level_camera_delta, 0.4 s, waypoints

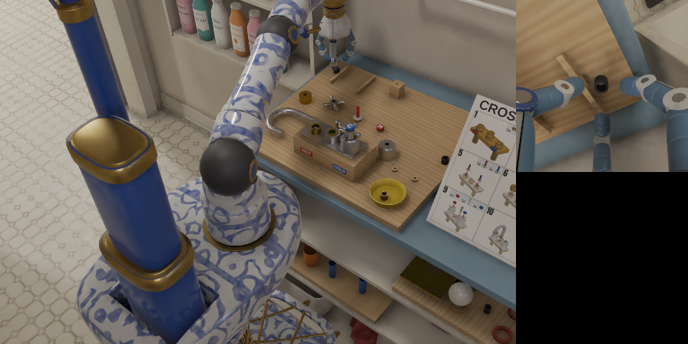R 121 991 1440, 1 100 2, 20 -2 98, 40, tips 0 -28 147, 25 14 147, -24 14 146. Base. Camera 1799, -7 70 71, 99 10 0

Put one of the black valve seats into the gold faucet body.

R501505502501500500499t500501500i499499500m501500500 B500500500
